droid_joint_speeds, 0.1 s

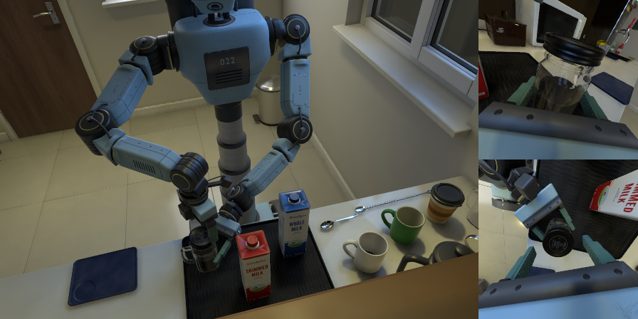R joints 77 32 -82 85 -101 89 -64, 508 -170 175, 0 1 -100, 90 44 0, 91. L joints 36 -4 -75 56 -78 -18 -60, 515 -185 59, 72 -68 -16, -68 -73 3, 80. Torso joints 418. Camera 1083 -140 917, -73 11 -67, 21 97 -7

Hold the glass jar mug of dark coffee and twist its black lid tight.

[0.06, 0.03, -0.11, 0.08, 0.00, -0.10, -1.88, 0.17, 0.00, 0.00, 0.00, 0.00, 0.00, 0.00, 0.00, 0.36, 0.000]
